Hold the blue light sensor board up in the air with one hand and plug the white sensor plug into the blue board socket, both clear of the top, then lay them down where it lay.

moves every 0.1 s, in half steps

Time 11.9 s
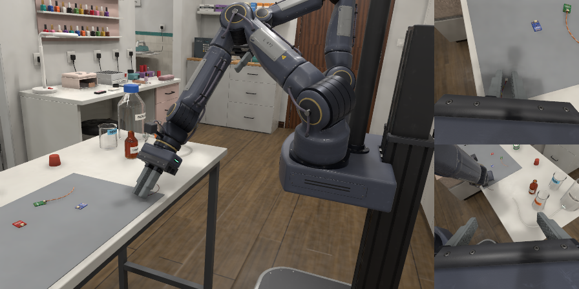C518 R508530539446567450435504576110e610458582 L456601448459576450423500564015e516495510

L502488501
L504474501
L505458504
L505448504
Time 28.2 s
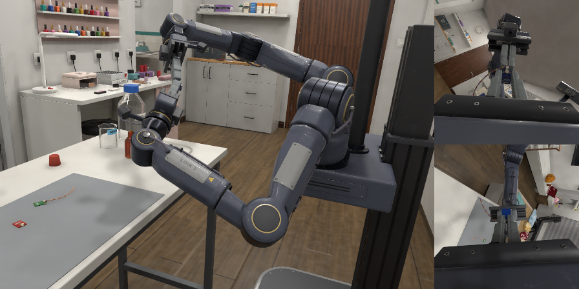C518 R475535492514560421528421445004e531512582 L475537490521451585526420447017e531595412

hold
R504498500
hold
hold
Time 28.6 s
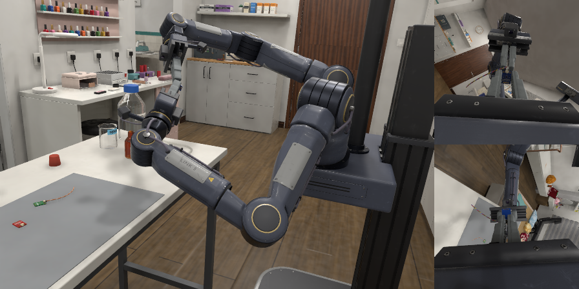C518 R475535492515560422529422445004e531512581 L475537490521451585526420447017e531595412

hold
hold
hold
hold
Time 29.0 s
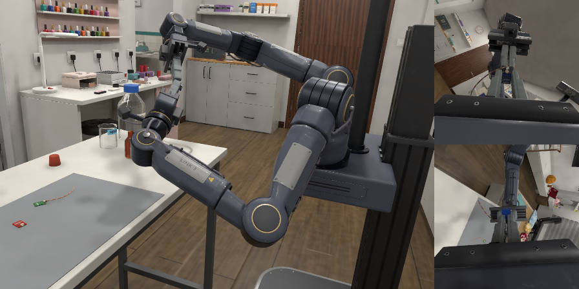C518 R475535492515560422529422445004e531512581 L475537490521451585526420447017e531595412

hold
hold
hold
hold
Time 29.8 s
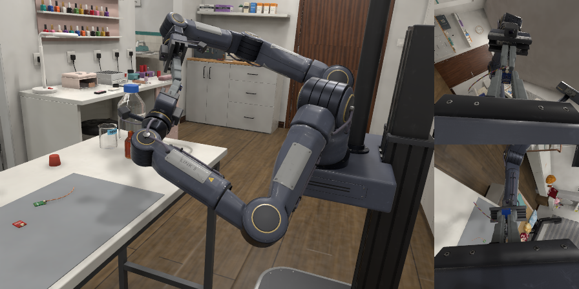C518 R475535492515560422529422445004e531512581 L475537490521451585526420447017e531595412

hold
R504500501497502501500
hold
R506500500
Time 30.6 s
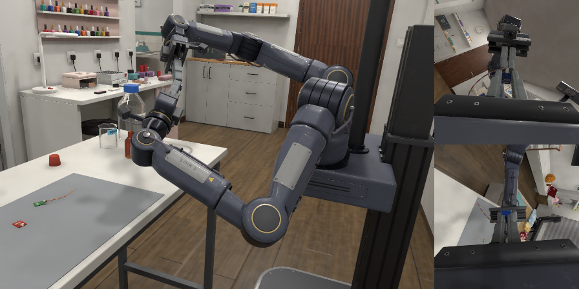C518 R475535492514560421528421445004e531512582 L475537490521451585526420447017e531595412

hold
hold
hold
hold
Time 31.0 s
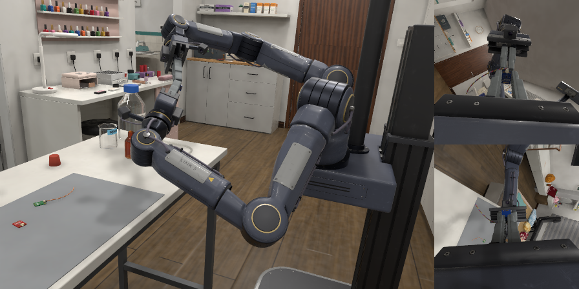C518 R475535492514560421528421446004e531512582 L475537490521451585526420447017e531595412

hold
hold
hold
hold
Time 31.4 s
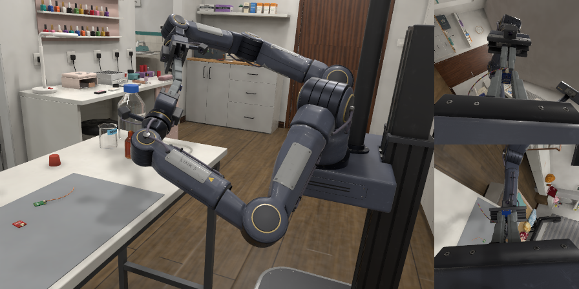C518 R475535492514560421528421446004e531512582 L475537490521451585526420447017e531595412

hold
hold
hold
hold
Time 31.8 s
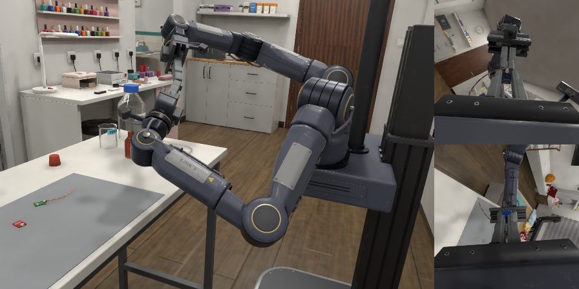C518 R475535492514560421528421446004e531512582 L475537490521451585526420447017e531595412

hold
R504500500
hold
hold
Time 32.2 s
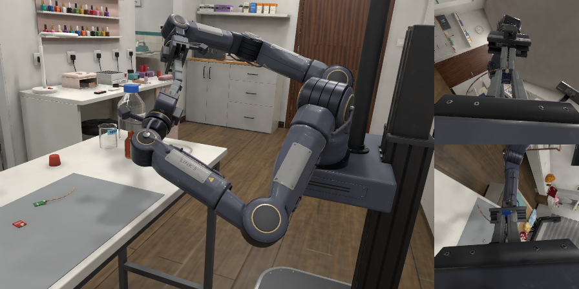C518 R476535492514560421528421445004e531512582 L475537490521451585526420447017e531595412

hold
hold
hold
hold
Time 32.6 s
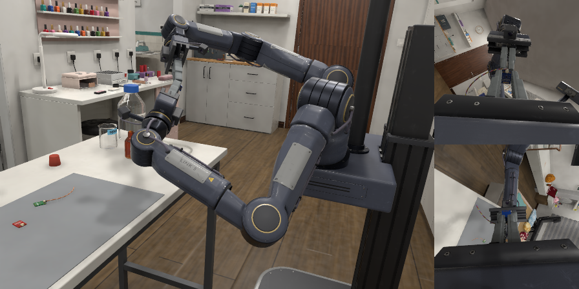C518 R476535492514560421528421446004e531512583 L475537490521451585526420447017e531595412

R504498501500500500510
hold
hold
hold
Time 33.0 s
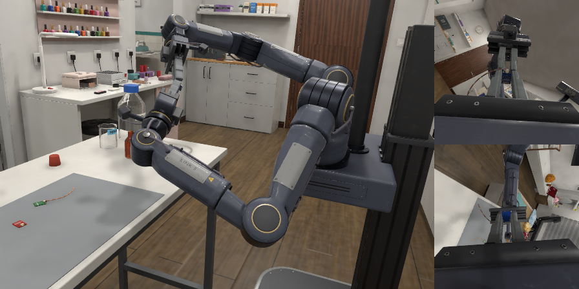C518 R476535492514560421528421445014e531512583 L475537490521451585526420447017e531595412

hold
R504498501
R506498502
R509498505
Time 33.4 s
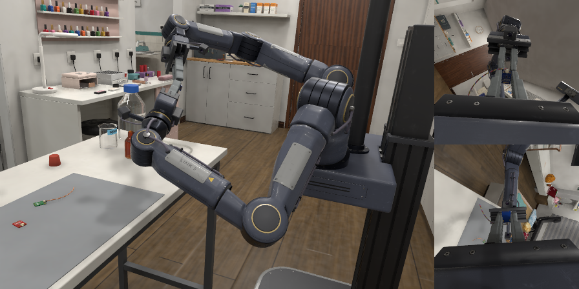C518 R476535492514560421528421445014e531512583 L475537490521451585526420447017e531595412

R512496509
R517494513500502500500
R522492517499504497500e511504528
R520492516493510491500e514506535
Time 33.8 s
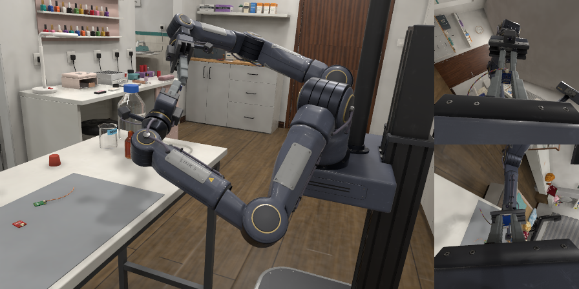C518 R479534494513559420525420446014e533512587 L475537490521451585526420447017e530595412

R515494510488520487500e518508543
R513496505485526484500
R512496502486526482500
R508496501486526482500
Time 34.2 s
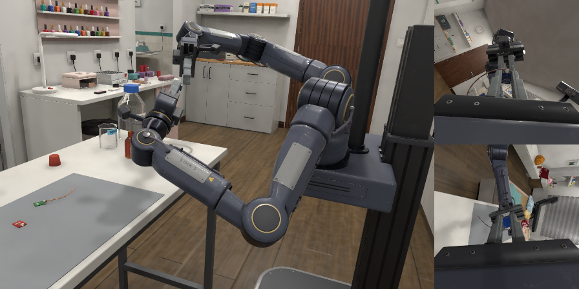C518 R482534495504549413505413452014e538513597 L475537490521451585526420447017e531595412

R506498500484526481500 L502498501
R506498500484528481500
R506498500485528484527
R506498500485526484500
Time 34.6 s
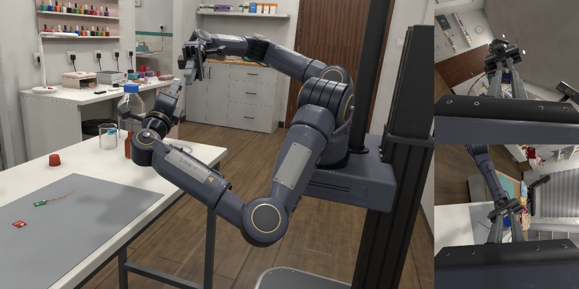C518 R482534495491538408483408464014e542514604 L475537490521451585526420447017e530595412

R504498501484526481500
R504496501484528481500
R504498500485526484500
R504500500485526484500
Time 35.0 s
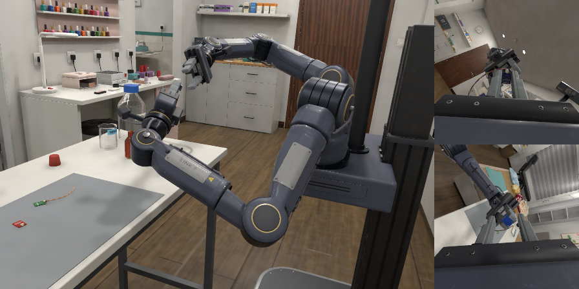C518 R483534495477529407464409480041e547513608 L475537490521451585526420447017e530595412

R502500501486526482500
R500498500486526482500
R501498498486528482500
R501500498485528484500
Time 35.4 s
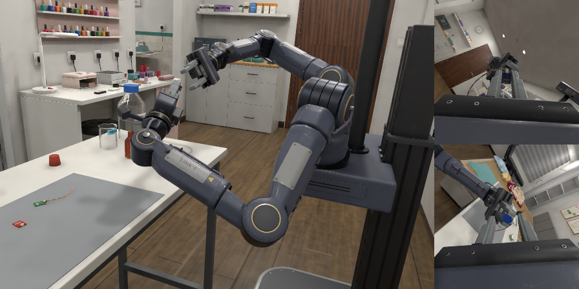C518 R482534494461524411449414499041e550510610 L475537490521451585526420447017e530595412

R503500497485526484500
R501502498486526482500
R501502498486526482500
R498502499485526484500
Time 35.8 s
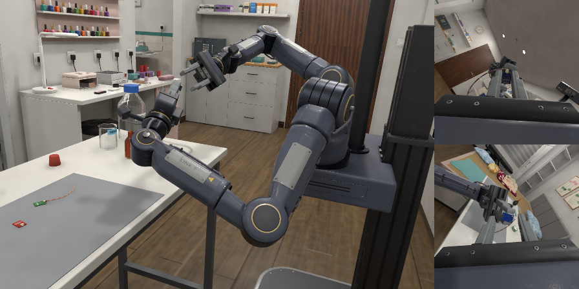C518 R482535494447520418440423520041e551506609 L475537490521451585526420447017e530595412

R498502499484528481500
R499502497486528482500
R499502497486528482500
R496504494485526484500e489478472
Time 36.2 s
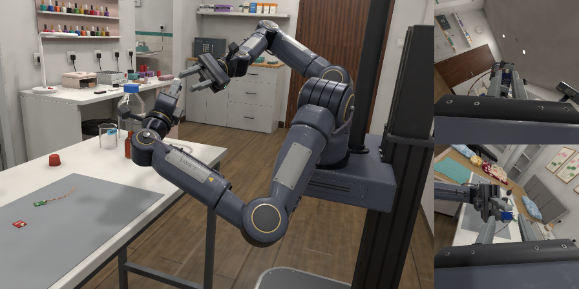C518 R481535493433519428436436542041e550501605 L475537490521451585526420447017e530595412

R490506492488522487500
R488506487493516491500
R485504484
R484502485498502499500
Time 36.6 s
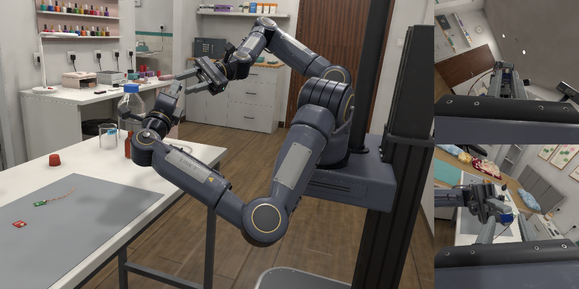C518 R477537490428520434437441551041e546499598 L475537490521451585526420447017e530595412

R487502489
R494500493
hold
hold
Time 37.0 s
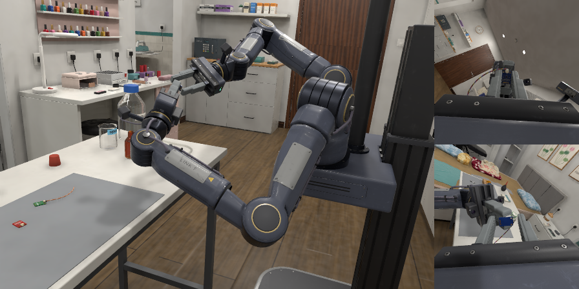C518 R475537489428520434437442551041e544500597 L475537490521451585526420447017e530595412

hold
hold
R504498501500500500493
R502500501
hold
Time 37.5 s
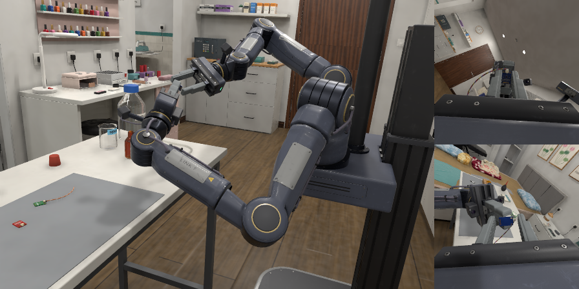C518 R475537489428520434437442551034e544500597 L475537490521451585526420447017e530595412

hold
R502500501500500500466
hold
R504500501
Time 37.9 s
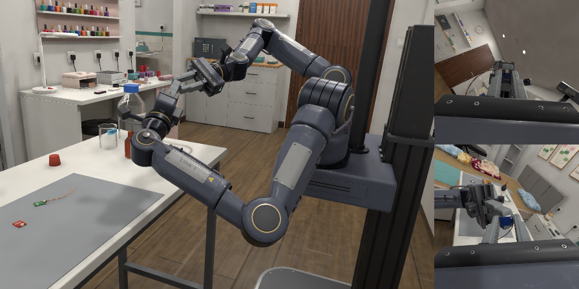C518 R475538488428520434437442551026e544500596 L475537490521451585526420447017e530595412

hold
hold
hold
hold
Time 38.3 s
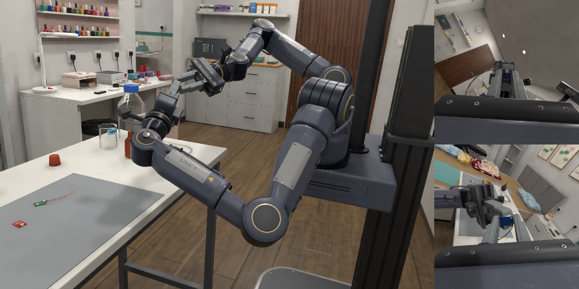C518 R475538489428520434437442552026e544500597 L475537490521451585526420447017e530595412

hold
hold
hold
hold
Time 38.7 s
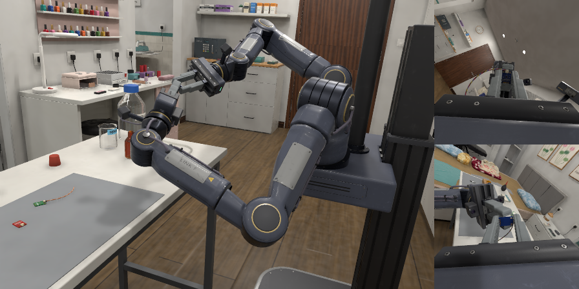C518 R475538489428520434437442552026e544500597 L475537490521451585526420447017e530595412

hold
hold
hold
hold
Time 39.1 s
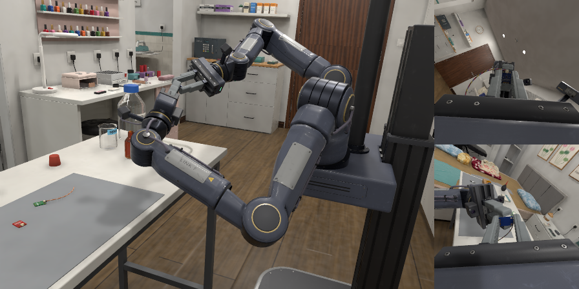C518 R475538489428520434437442552026e544500597 L475537490521451585526420447017e530595412

hold
hold
hold
hold
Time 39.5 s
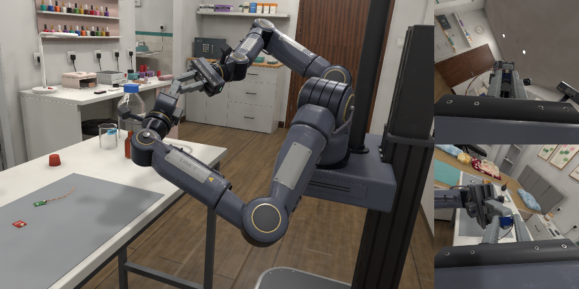C518 R475538489428520434437442552026e544500597 L475537490521451585526420447017e530595412

hold
hold
hold
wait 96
R504498501500500500515
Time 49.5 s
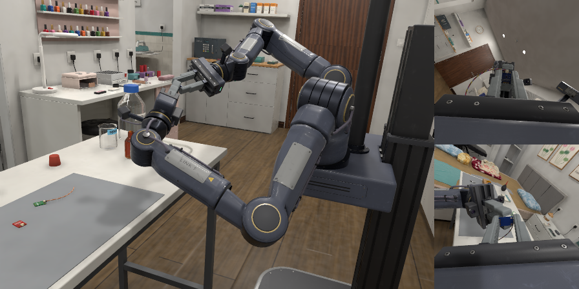C518 R475538489428520434437442552026e544500597 L475537490521451585527420447017e530595412

hold
hold
hold
R501498503
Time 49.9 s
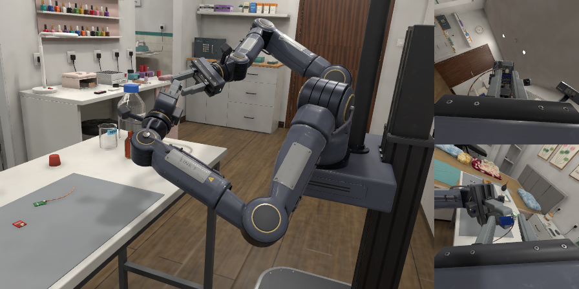C518 R475538489428520434437442551041e544500597 L475537490521451585526420447017e530595412

hold
R508496507
R523492517
R536490530
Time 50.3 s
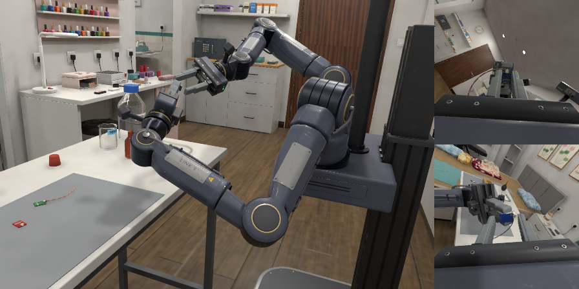C518 R478537491428520434437442551041e546499598 L475537490521451584526420447017e530595412

R543488540
R546488543 L500500500498498499500
R546490543 L496502494494494498500
R542492537 L489506489489490494500
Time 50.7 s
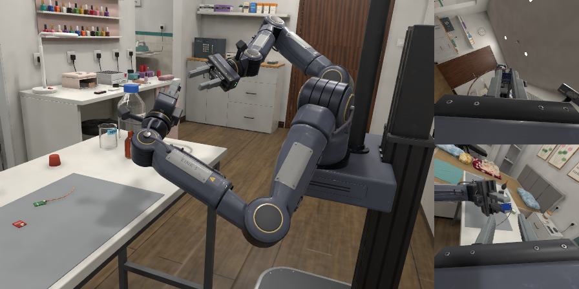C518 R487535500428520434437442552041e555497607 L474538489517453586527418450017e531594411

R536494530 L483508483484486492500
R529496526 L478510479478482490500
R521496519 L473514475477480487500
R513496511 L472516472475478486500
